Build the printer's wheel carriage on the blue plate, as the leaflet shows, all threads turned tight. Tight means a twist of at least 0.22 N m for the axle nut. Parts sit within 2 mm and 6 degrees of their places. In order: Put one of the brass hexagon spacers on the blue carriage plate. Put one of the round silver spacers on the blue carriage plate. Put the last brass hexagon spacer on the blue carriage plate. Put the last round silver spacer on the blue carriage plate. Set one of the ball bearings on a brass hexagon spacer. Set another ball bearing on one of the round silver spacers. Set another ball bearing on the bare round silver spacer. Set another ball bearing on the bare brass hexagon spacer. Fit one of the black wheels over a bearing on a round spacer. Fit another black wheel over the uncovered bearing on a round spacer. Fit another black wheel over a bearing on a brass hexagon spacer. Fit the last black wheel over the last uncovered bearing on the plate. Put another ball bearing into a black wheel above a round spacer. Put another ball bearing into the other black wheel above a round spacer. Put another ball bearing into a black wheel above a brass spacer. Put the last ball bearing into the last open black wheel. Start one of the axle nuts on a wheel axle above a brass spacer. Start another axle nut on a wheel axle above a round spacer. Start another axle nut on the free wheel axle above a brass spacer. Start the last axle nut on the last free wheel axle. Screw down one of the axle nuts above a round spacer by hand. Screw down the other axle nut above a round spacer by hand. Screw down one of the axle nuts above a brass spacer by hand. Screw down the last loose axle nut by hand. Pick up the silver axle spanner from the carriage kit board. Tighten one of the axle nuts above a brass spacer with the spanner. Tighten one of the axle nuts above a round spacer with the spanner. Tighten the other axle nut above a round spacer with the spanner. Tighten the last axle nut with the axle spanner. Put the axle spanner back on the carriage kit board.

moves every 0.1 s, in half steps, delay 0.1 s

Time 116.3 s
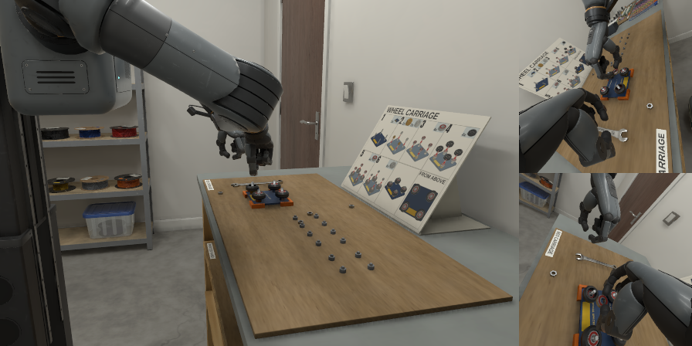C513 R497566513500600498528502596007t517529608i525560609m506545564r487542556e495506399 L479560551501600500419500558008t518471608i525436609m506456575r487460567e385465568

R506518528
R502514510
hold
hold
hold
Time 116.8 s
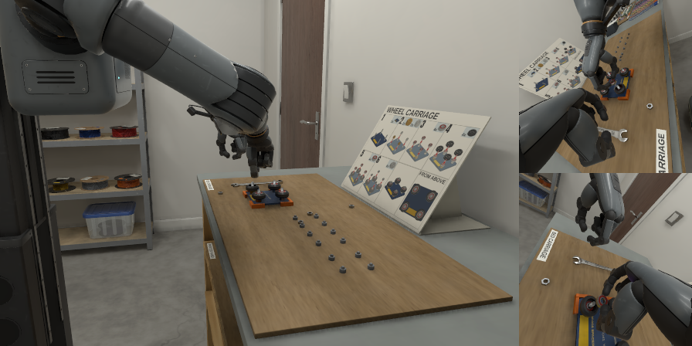C513 R498569519500600499528501596007t517529608i525560609m506545564r487542556e492507407 L479560551501600500419500558008t518471608i525436609m506456575r487460567e385466567

R495506502496500503500
R488514501494500506500
R491514500
R498512499
R500510500
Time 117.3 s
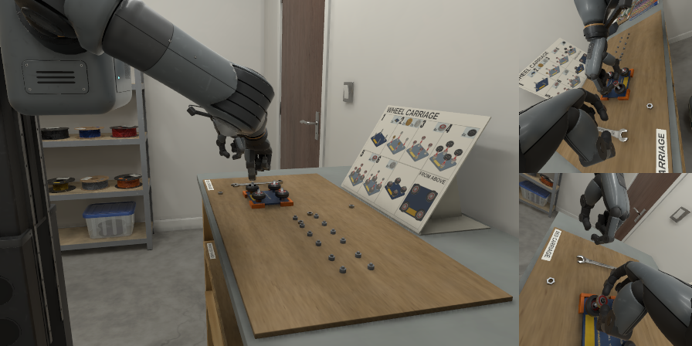C513 R496571519498600496528504596007t517529608i525560609m506545564r486542556e492507408 L479560551501600500419500558008t518471608i525436609m506456575r487460567e385466568

R500508500
R500508500
R498508499
hold
hold
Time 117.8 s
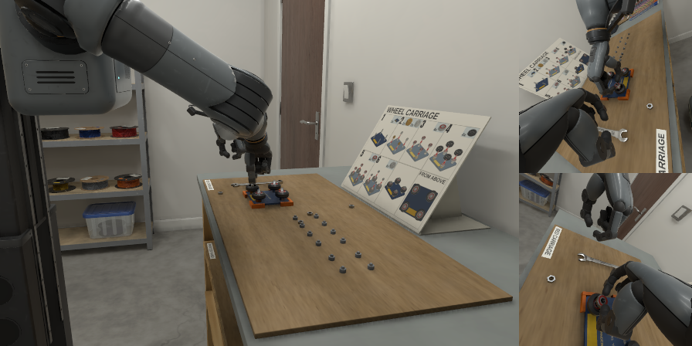C513 R496573519498600496528504596007t517529608i525560609m506545564r486542556e491509408 L479560551501600500419500558008t518471608i525436609m506456575r487460567e385466567

hold
R501506498t502510496i499491495r500501500
R500510500t501508497i499493497
R500510500t501503499i500498499r500500501
R500506500t500499500i500501500r500499500 L499502497
R500504500t500498500 L497508485500504500500
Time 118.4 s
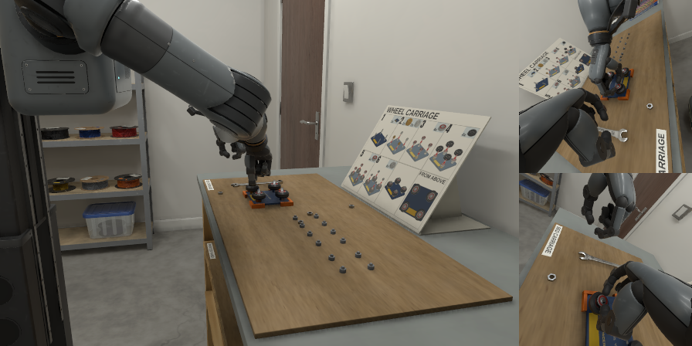C513 R496575519498600496528504596007t517529608i525560610m506545564r486542557e490509408 L479561551501600500419500558008t518471608i525436609m506456575r487460567e385466568

Rt500497500i500503500 L493514471500508500500
R501502498t500495500i500507500m500499503r500499503 L489518465500516500500
R501498498t501500500i500503500m500499507r500499505 L489520465500522500500
R502478496t501503500m500498507r500498506 L490518463500528500500e513518505
R506458489m500500506r500499506 L490518463500532500500
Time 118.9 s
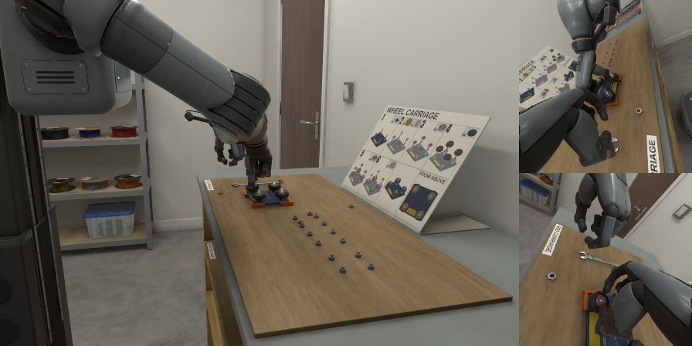C513 R496574519498600496528504596011t517527608i526564609m506543570r487541561e491509408 L477565542501600500429500571008t518471608i525436609m506456575r487460567e388468568

R518462462498502499500m500500505r500500505e523478460 L490520463500534500500
R533474434498508499500r500500504 L490520463500536500500
R542488416500514500500 L490518463500534500500
R542500412500518500500 L490518463500532500500
R542510412500522500500 L490520463500530500500
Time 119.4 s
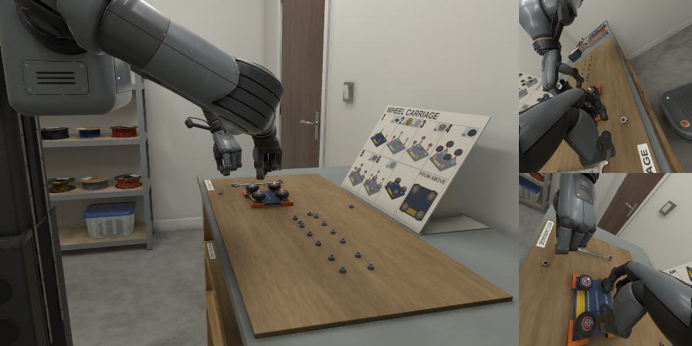C513 R504568504498600496535504594008t518529608i525564609m506543575r487540566e495506396 L475570534501600500452500588008t518471608i525436609m506456575r487460567e389477569

R544512412501526498500e489506422 L492522468500526500500
R542514412499530497500e485506426 L493524476499518502500
R542514412499530497500e480506431 L496522482500510500500
R542516412501530498500e477506433 L497514489500504500500
R543518414501528498500 L497504496500502500500
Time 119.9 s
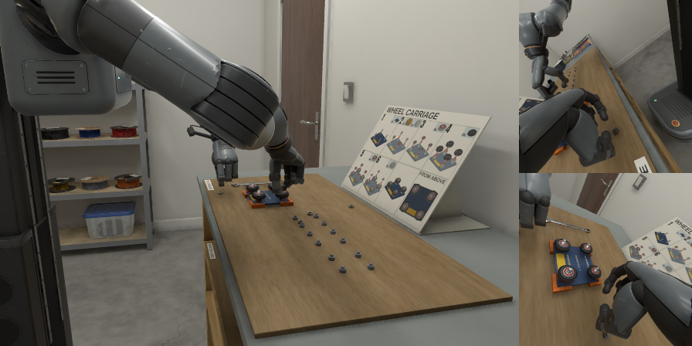C513 R517572479499600498560502580008t518529608i525564609m506543575r487540566e491509371 L473576527501600500469500595008t518471608i525436609m506456575r487460567e392487568

R537520422501524498500
R533522434501520498500
R522522455500516500500
R511524474498510499500
R505514491498506499500
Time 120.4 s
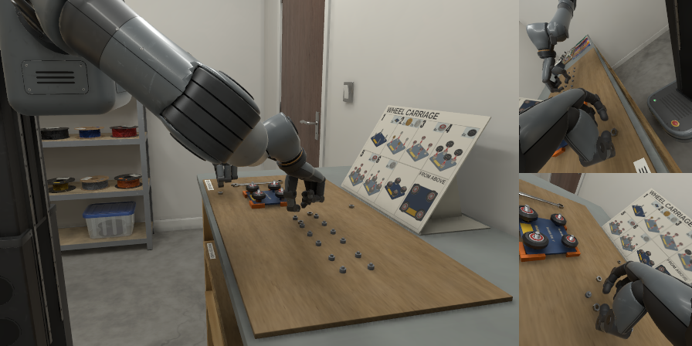C513 R524577464499600499572501569008t518529608i525564609m506543575r487540566e486510362 L473576527501600500469500595008t518471608i525436609m506456575r487460567e392487568

R501506498500502500500
hold
R500500500
L500500500
L502510501
L502520501
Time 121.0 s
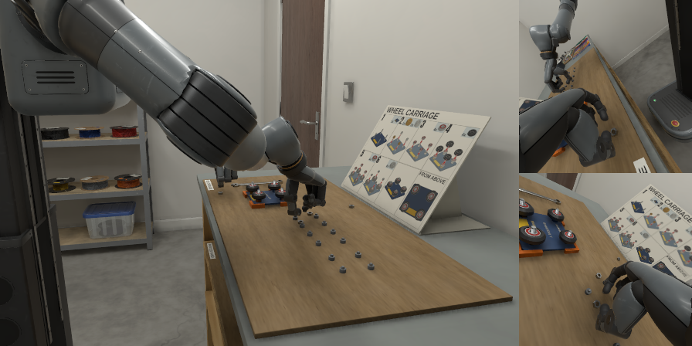C513 R525578463500600499573501568008t518529608i525564609m506543575r487540566e485511361 L473576527501600500469500595008t518471608i525436609m506456575r487460567e392487568

L500524500
L500522500t500497500i500503500
L498516499t500495500i500505500
L500510500
Li500505500
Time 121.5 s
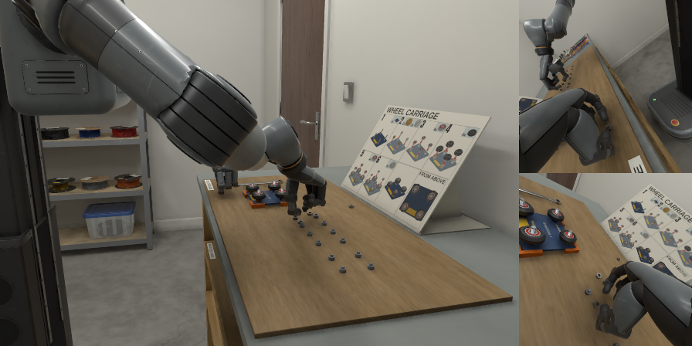C513 R525578464500600499573501568008t518529608i525564609m506543575r487540567e485511361 L473582527501600500469500595005t518469608i525439609m506456575r487460567e392491567

Lt500498500i500505500
Lt500498500i500505500
Lt500501499i500501499
Lt501498498i500503497m500500498r500500498
Lm500500497r500500497
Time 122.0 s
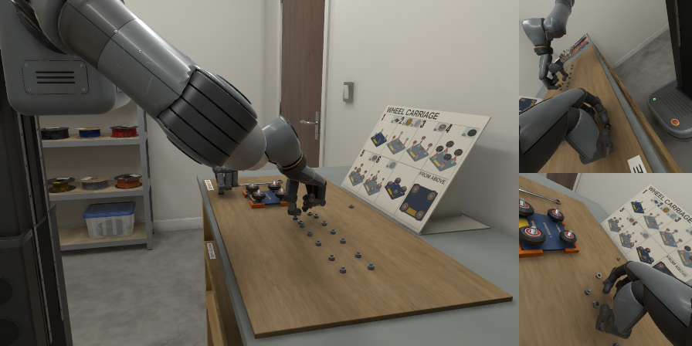C513 R525578464500600499573501568008t518529608i525564609m506543575r487540567e485511361 L473582527501600500469500595000t517467608i525443610m506456575r487460567e392491567

Lt501495498i500504498
Li500505498m500500497r500500497
L500498500t501494498m500500497r500500497
L500490500i500506498m500500497
L500476500t501493498i500506497m500500497r500500497
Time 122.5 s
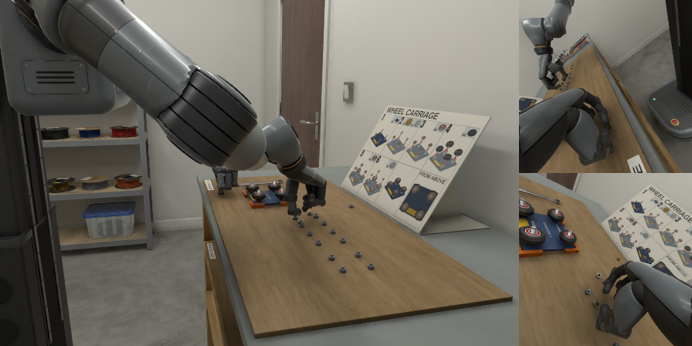C513 R525578464500600499573501568008t518529608i525564609m506543575r487540566e485511361 L473582527501600500469500595000t517467607i525443609m506456570r487460562e392491567

L505456498500496500500
L514442496500492500500m500500497r500499497
L532440492500486500500
L550446486500480500500m500500497r500499498
L566462483500476500500
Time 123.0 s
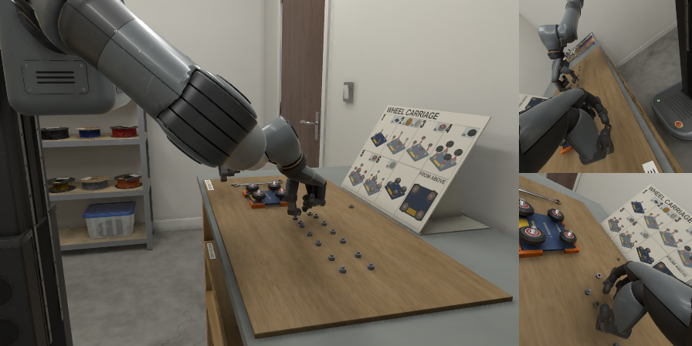C513 R525578464500600499573501568008t518529608i525564609m506543575r487540567e485511361 L476570526501600501463500593000t517466608i525443609m506456566r487459558e392484569

L573480482500474500500
L574492480500474500500m500499499r500499499
L568498482498476499500
L550504486498482499500
L532510492501488498500
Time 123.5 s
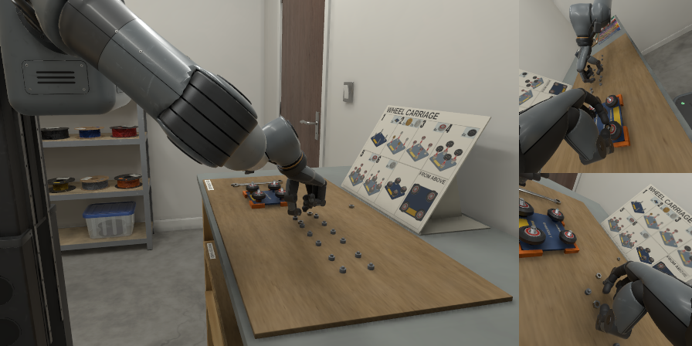C513 R525578464500600498573501568008t518529608i525564609m506543575r487540566e485511361 L495565522500600500443500582001t517466608i525443609m506455564r487458557e401493568

L514508496
hold
hold
hold
R500510500 L492508498
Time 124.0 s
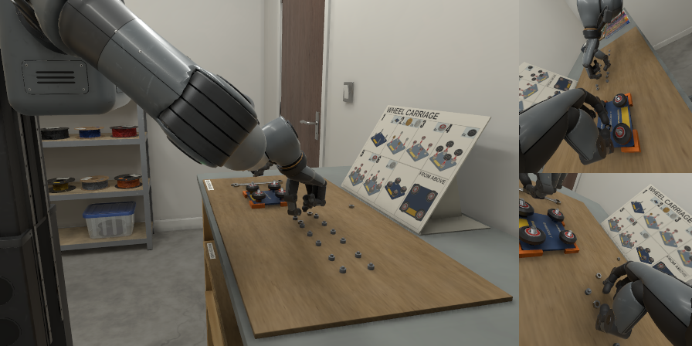C513 R525578464500600499573501568008t518529608i525564609m506543575r487540567e485511361 L499566521501600501439500579001t517466608i525443609m506455564r486458557e404496567

R500520500 L486516497
R500524500 L488518496
R500522500t500502500i500497500 L496514500
R497516501t500504500i500494500 L500512500
R499510502 L500510500
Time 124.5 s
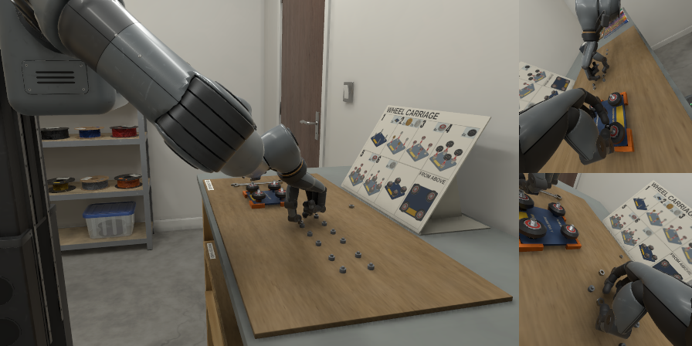C513 R525583464500600498573501568008t518529608i525563609m506543575r487540567e484513362 L497570520501600501439500579001t517466608i525443609m506455564r486458557e403497567

Ri500494499 L500508500
R501502498t500502499i500494499 L498506499
Rt500502500i500495500
Rt500500499i500499499
Rt501502498i500497497m500500498r500500498 L501500498499500502500
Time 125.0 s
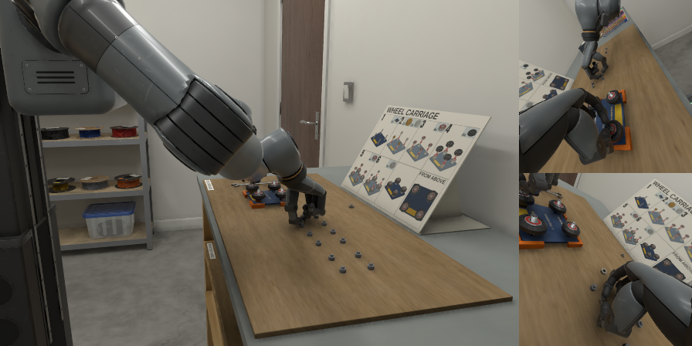C513 R525584464500600499573501568001t517532608i525556610m506543575r487540566e483514363 L497572520501600501439500579000t517466608i525443609m506455564r486458557e403498566

Rt501503498m500500497r500500497
Rt501505498i500496498
Ri500495498m500500497r500500497 L500500500500506500500
Rt501506498m500500497r500500497 L500502500502544501500
R500498500i500494497m500500497 L499502497500584500500
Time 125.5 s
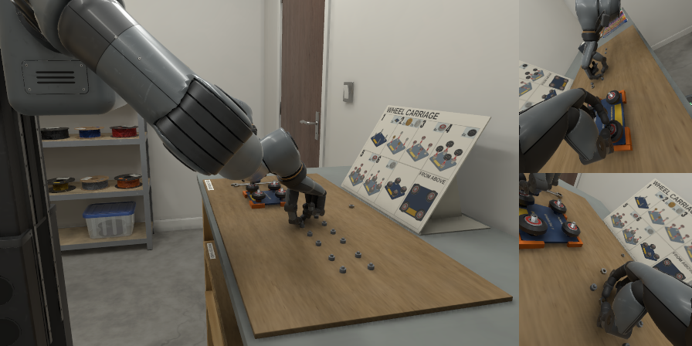C513 R525584464500600499573501568001t517532607i525556609m506544571r487540563e483514363 L497572520500600500443500582000t517466608i525443609m506455564r486458557e406499566

R502490501t501507498m500500497r500500497 L500502496500602500500
R501476503e511484497 L498502495500606500500t501495498i500505497
R499456506m500500497r500501497 L497500496500608500500t500498499i500502499
R497440514500498500500 L497500496500600500500t500501500i500499500
R495434536500494500500m500500497r500501498 L497500496500564500500t500502500i500498500
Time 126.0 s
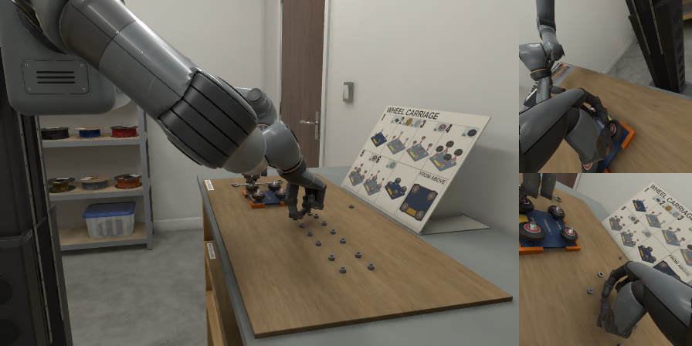C513 R525577465500600499573501568001t517533608i525556609m506544567r487541559e486510362 L497572519501600500534499594001t517466608i525443609m506455564r486458557e427504562

R490440558500492500500 L499496497500520500500t500502500i500497500
R487456577500492500500 L499482502500490500500t500503500i500497500
R485476587500492500500t501507497i499493497m500501499r500501499 L501464507500474500500t500504500i500494500m500500502r500501502
R485490589500492500500e523500576 L508458515500468500500t500503500i500496500m500501505r500501505
R485498587500490500500 L516460522500466500500m500500506r500501505
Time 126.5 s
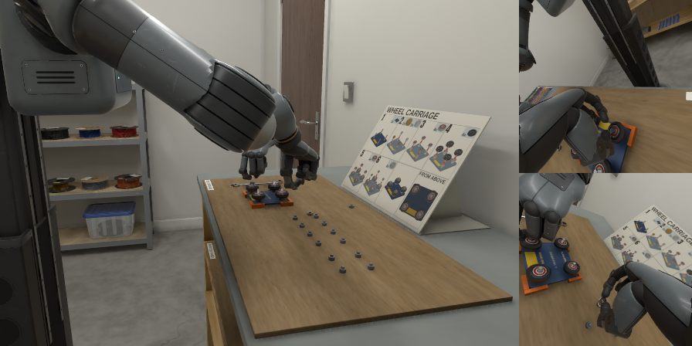C513 R522566480500600499569501573001t517533608i525556609m506544564r487541557e491509373 L497568519501600500542499591006t517470608i525439609m506455564r487458557e427502563

R488502582500492500500 L521468529499464502500m500500506r500501506
R488506573500492500500 L523474533499464502500m500500506r500501505
R492510553 L525482538500464500500m500501505r500501504
R495512531501496498500 L526486541500462500500r500500503
R497508514 L527490539500462500500
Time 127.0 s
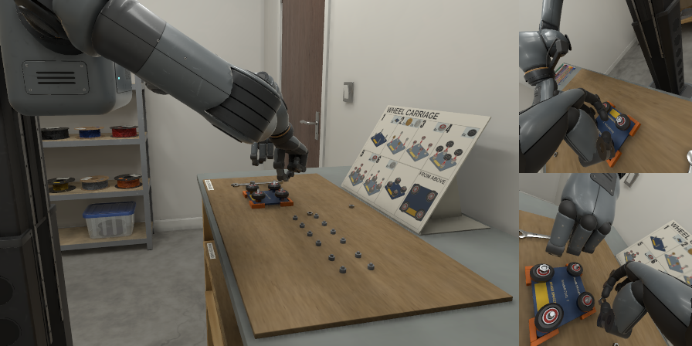C513 R519567500500600498563502577001t517533608i525556610m506545564r487542557e493509392 L502560527500600500510500599009t517472608i525437609m506456573r487460565e422498566

L527492539501462498500
L529496540501462498500e487486507
L529498540500462500500
L528498542500462500500
R500502500 L526500541500462500500
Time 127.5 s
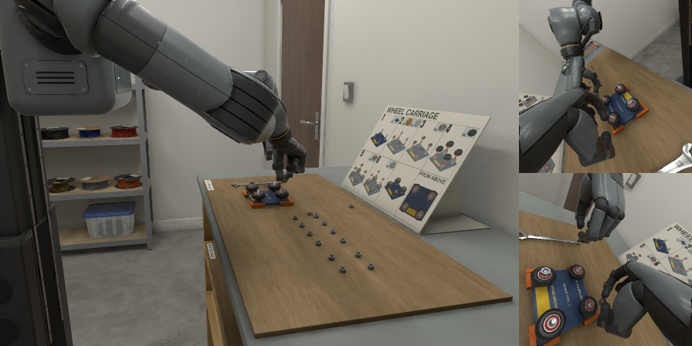C513 R518568502501600498563501578001t517533608i525556610m506545564r487542557e493510394 L510558539500600500471500596008t517472608i525437609m506457575r487459567e419495567

L528502542500462500500
L529502540501462498500
L529502540501462498500
L527502539500464500500
L526502541500466500500
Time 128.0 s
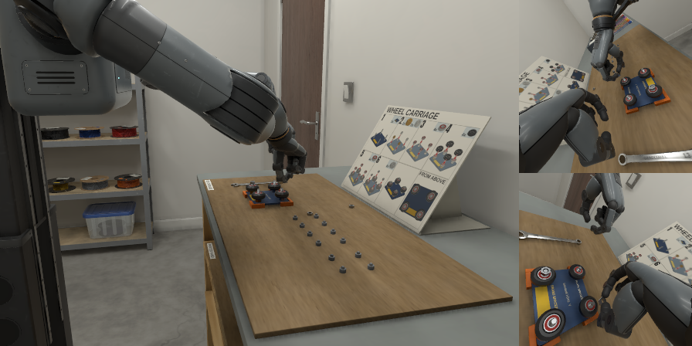C513 R518568502501600498563501578001t517533608i525556610m506545564r487542557e493510394 L517558549501600500442500582008t517472608i525437609m506457575r487459567e418494567

L527504539501466498500
L522508535501466498500
L516512525500470500500
L509508514500482500500
hold
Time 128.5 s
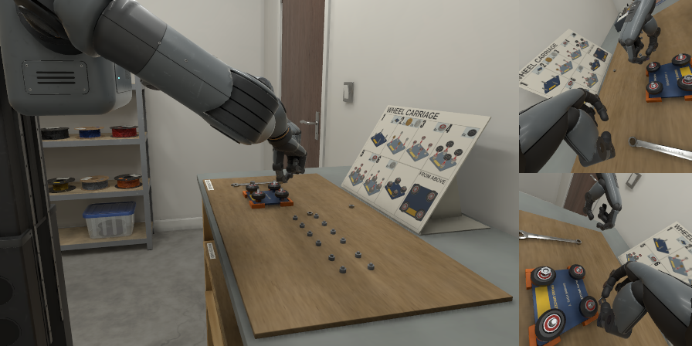C513 R518568502501600498563501578001t517533608i525556610m506545564r487542557e493510394 L523560559500600500420501560008t517472608i525437609m506457575r487459567e418495567

hold
hold
R492508502502500501500
R486514506504500500500
R488516505
R495514502
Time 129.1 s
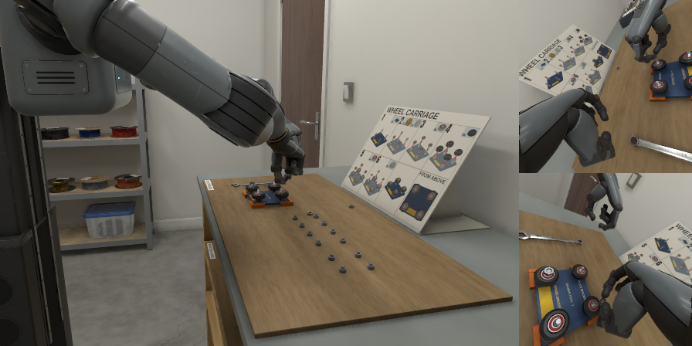C513 R517570503501600500563500578001t517533608i525556610m506545564r487542557e492511394 L523560560501600500419501558008t517472608i525437609m506457575r487459567e418495567

R498512499
R501508498
R503508499
R500506500
R500504500
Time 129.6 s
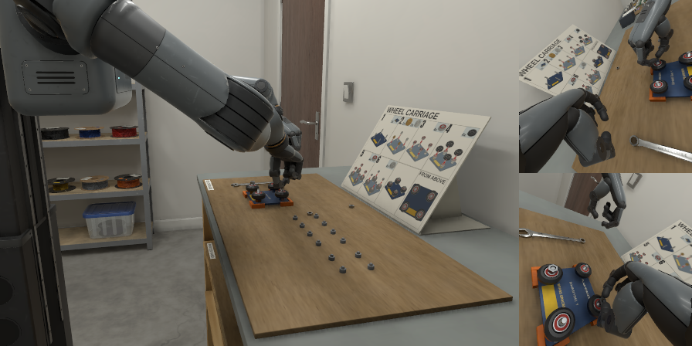C513 R516573503501600500563499578001t517533608i525556610m506545564r487542557e491513394 L523560560501600500419501558008t517472608i525437609m506457575r487459567e418495567

hold
hold
R498500499500544500500t502509496i499491494r500501500e483520518
R499500497500588500500i499490493
R497500496500606500500
R496500498498608499500t502507497i500493495e452530586
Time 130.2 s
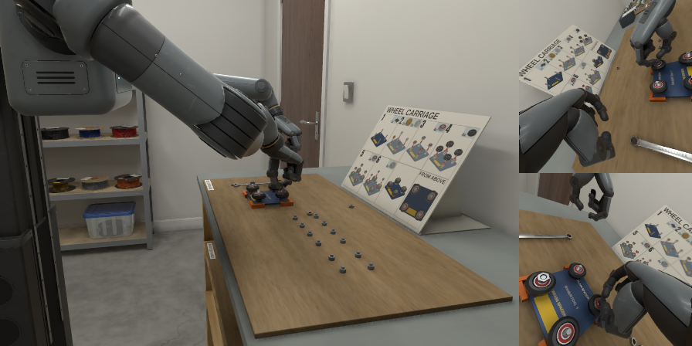C513 R516573502501600500588499547001t517533608i525555610m506545564r486543556e484520402 L523560560501600500419500558008t517472608i525437609m506457575r487459567e418495567

R495500497498610499500t501503499i500497498e455512598
R494500499498600499500t500499500i500501500e474484597
R496498500499564497500t500498500i500502500e494474562
R498494499499524497500t500497500i500502500
R502476496t500497500i500503500m500500501r500499500e520478501
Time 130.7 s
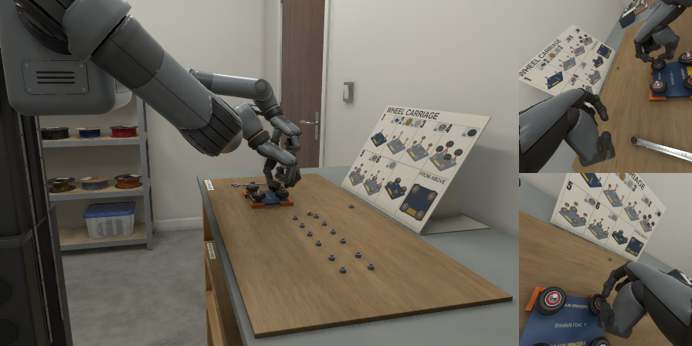C513 R516573502502600499596497473002t517532608i525556610m506545564r486543556e478518419 L523560560501600500419501558008t517472608i525437609m506457575r487459567e418495567

R505458491t500496500i501507500m500499505r500498504e532470490
R522462467499494502500t500498500m500500506r500499505e538480462
R538482441499488502500m500500506r500499505e537494431
R552506423499482502500t500501500m500500506r500499506
R554528420499476502500m500500505r500499505
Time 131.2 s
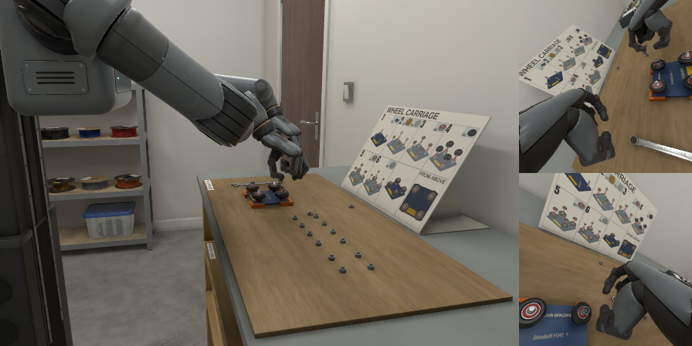C513 R522566494502600498597497477009t517528608i525564610m506544570r487541562e488514407 L523560560501600500419501558008t517472608i525437609m506457575r487459567e418495567

R547540428499472502500r500499504e506510412
R537540443499472502500m500500502e502508428
R521538464499478502500e501502451
R511530483502486501500i500500499
R506518494502492501500
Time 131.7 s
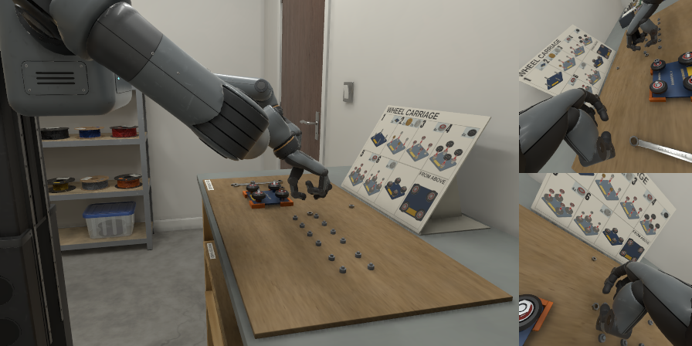C513 R531575479500600497600499498008t517529608i525564610m506544575r487540566e489515391 L523560559501600500419501558008t517472608i525437609m506457575r487459567e418495567

R501506498
hold
hold
hold
R501510498
R501522498
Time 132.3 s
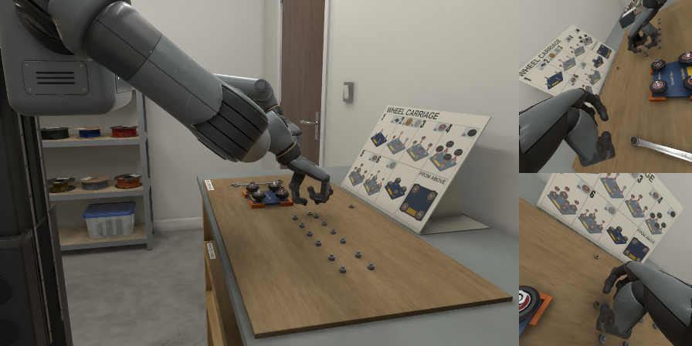C513 R532578478500600498600500502008t517529608i526564609m506544575r487540566e489516390 L523560560501600500419501558008t517472608i525437609m506457575r487459567e418495567

R501526498
R500522500t500502499i500498500
R498516499t500504499i499495500
R497510501t500504500
R500506500i499495500
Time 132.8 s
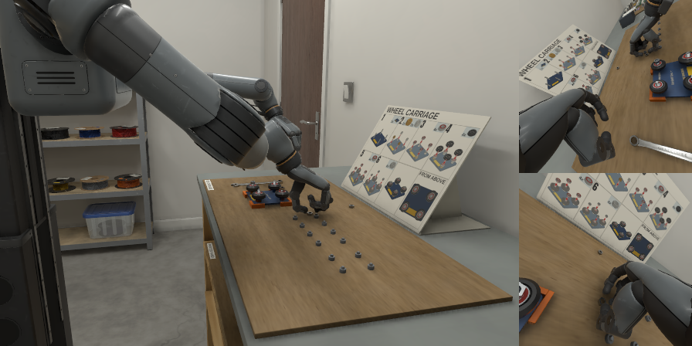C513 R532583478500600498600500502005t517531607i525561609m506544575r487540566e487517391 L523560560501600500419501558008t517472608i525437609m506457575r487459567e418495567

Rt500502500i499495500
Rt500502500i499495500
Rt500499500i500500499
Rt501501499i500498498m500500499r500500499
R500500500t501502498m500500497r500500497
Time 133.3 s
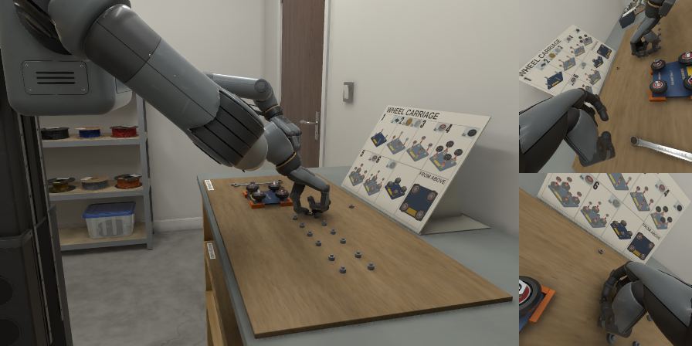C513 R532584478500600498600500502001t517533608i525557609m506544575r487540566e487518391 L523560560501600500419501558008t517472608i525437609m506457575r487459567e418495567

Rt501504498i500496499
Rm500500497r500500497
R500498500t501505499i500495498m500500497r500500497
R500488500t501506498i500494497m500500497r500500497
R500476500498498499500t501507498m500500497r500500497
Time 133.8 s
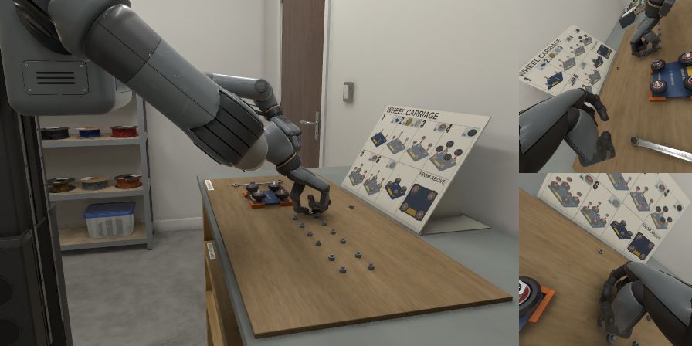C513 R532584478500600498600500502001t517533607i525556609m506544571r487540562e487518391 L523560560501600500419501558008t517472608i525437609m506457575r487459567e418495567

R496458503498488499500m500500497r500500497
R490446506500478500500e518476475
R480442512500472500500m500500497r500501498e519472476
R469448520500468500500e517476482
R460460529500466500500e511482488
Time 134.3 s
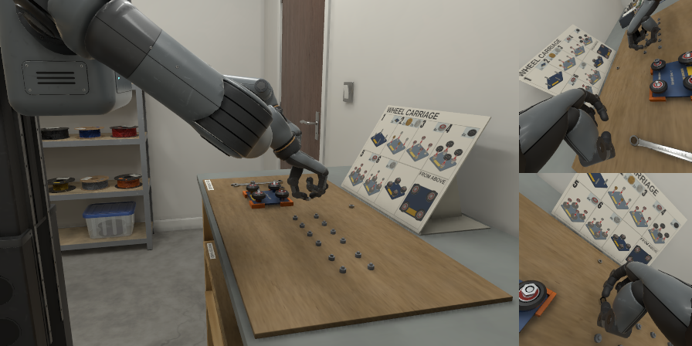C513 R530572480501600498599500516000t517533608i525556609m506544567r487540558e491513387 L523560560501600500419501558008t517472608i525437609m506457575r487459567e418495567

R454472532500464500500m500501498r500501499
R449482536501462503500 L500500500
R446492537501462503500
R445496539500462500500
R445500539500462500500
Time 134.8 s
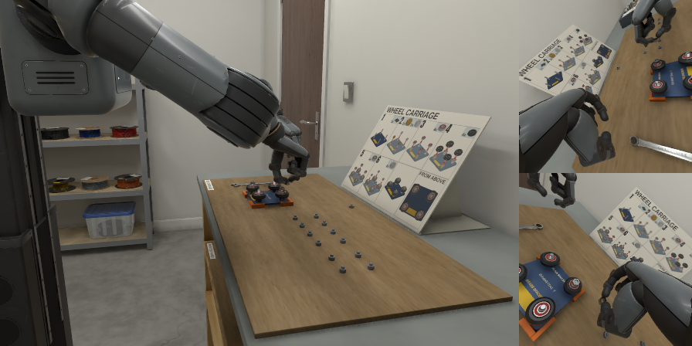C513 R517566488500600498588501548001t517533608i525556609m506545564r487542557e493510386 L523560560501600500419501558008t517472608i525437609m506457575r487459567e418495567

R445502539500464500500e506492514
R449506536502468501500e506492514
R461510527502470501500
R475514516500474500500r500501499
R489510508500484500500
